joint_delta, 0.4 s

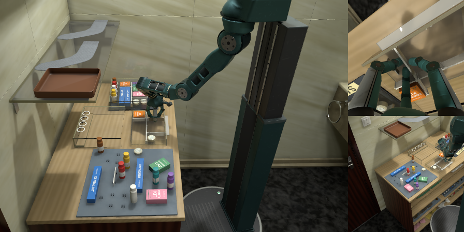R joints 46 28 57 -36 -102 -68, 325 -339 29, 0 3 -100, 94 34 1, 15, tips 0 -16 153, 14 8 153, -14 8 153. Torso joints 752. Base. Camera 592 1033 1014, -22 -79 -57, -97 24 4

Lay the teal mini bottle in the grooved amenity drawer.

R500490545496476482503t500498500i502501500m498501500
